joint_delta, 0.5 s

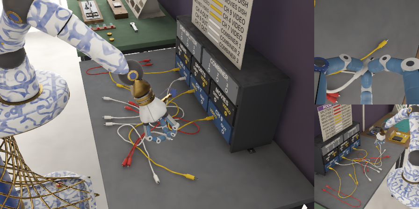R joints 67 43 36 101 126 -23 -75, 516 -372 939, 37 -25 -89, -26 -95 16, 10, tips 0 -15 132, 10 5 131, -12 6 132. Torso joints 571. Base. Camera 274 -1065 1628, 23 76 -60, 96 -29 -1

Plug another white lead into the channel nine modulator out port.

R583708686394477506094490t500507495i499499501m508491492 B500500500
